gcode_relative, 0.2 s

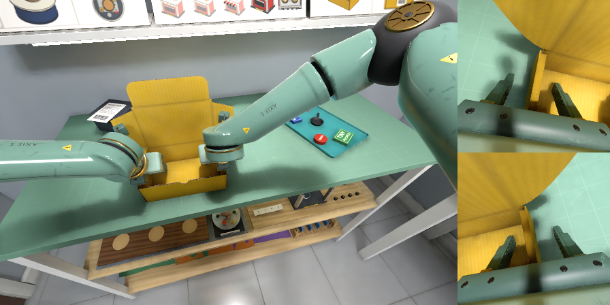R 558 -64 22, 56 -3 -83, -1 -100 3, 70. L 552 144 21, 55 1 -84, 1 -100 -1, 70. Base. Head -11 46. Camera 179 -16 437, 69 -14 -72, -20 -98 0

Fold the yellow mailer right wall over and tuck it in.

T1 G91 G1 X-8.2 Y0.2 Z21.3 A0.1 B2.4 C0.5 S72.7
T2 G91 G1 X-8.5 Y0.3 Z24.6 A-0.1 B2.6 C-0.4 S72.2
